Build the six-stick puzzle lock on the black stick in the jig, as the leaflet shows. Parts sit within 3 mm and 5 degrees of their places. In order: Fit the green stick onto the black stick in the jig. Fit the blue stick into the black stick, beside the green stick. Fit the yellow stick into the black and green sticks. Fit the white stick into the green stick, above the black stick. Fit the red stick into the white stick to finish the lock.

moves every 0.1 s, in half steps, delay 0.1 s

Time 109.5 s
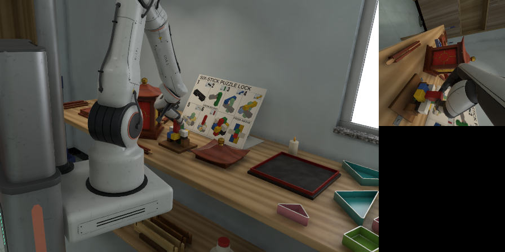C519 R494617601545573552430493571008t520544676i522584678m510564590r486561580l469560572e467488488

R500518498
R500508498t501510498
R500502498
hold
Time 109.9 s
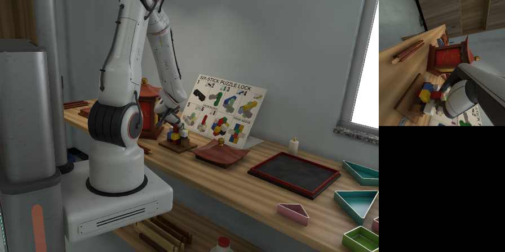C519 R494619601545572552430492571008t520544676i522584678m510564590r486561580l469560572e468489490

hold
Rt501507498i501493498
Rt500502499i500498499
Rt500499500i500501500
Rt500499500i500501500
Rt500498500i500502500
Rt500498500i499502500
R502488498t500495500i499507500m500499502r500499502l500499502
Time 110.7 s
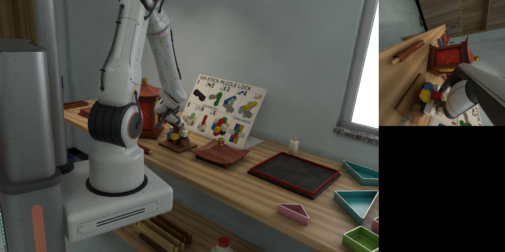C519 R494620601545572552430492571012t520542676i522587678m510564590r486561580l469560572e468489491

R502472498t501490500i499512500m499501505r500500505l500500504
R500454498t501486500i499516500m499499506r500499506l500498505
R499444496t501484500i500517500m500496507r500499504l501497508
R498432490t501490500i500512500m500497507r500496506
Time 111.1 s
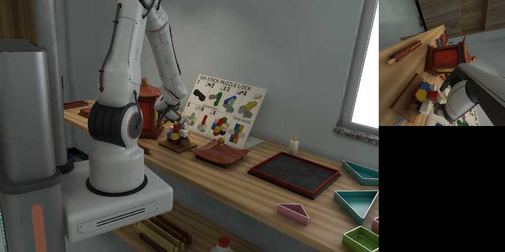C519 R494613601545572552430492571032t521530676i521602678m509563595r486560585l469558577e465486483

R497424482m500500508r500497505l501498504
R492422469m500502506r500498505l501500502
R490430459l501500502
R490442459r500500503
